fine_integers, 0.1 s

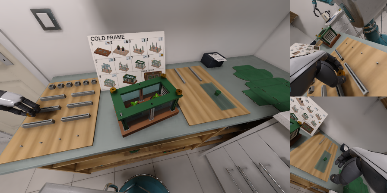R 433 -410 1113, 0 0 -100, 100 10 0, 33, tips 15 23 125, 24 71 125, 6 71 125. L 357 516 900, 1 0 -100, -25 97 0, 18, tips 16 -29 124, 24 -61 125, 7 -63 126. Base. Head 6 49. Camera 190 8 1255, 66 7 -75, 10 -100 0
43272,-41014,111255,-21117,-23230,-2,3315,1517,2273,12458,2400,7095,12543,628,7080,12509,35718,51592,90025,-3887,31022,45,1754,1566,-2929,12404,2388,-6080,12506,671,-6287,12556,0,0,0,1000,8510

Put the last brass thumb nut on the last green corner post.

43271,-41028,111269,-21115,-23232,-12,3301,1507,2333,12462,2400,7115,12547,678,7084,12508,35723,46409,91502,-3045,31119,26,248,1644,-4222,12037,2281,-5534,12337,561,-5653,12267,-14,-29,0,1016,8483
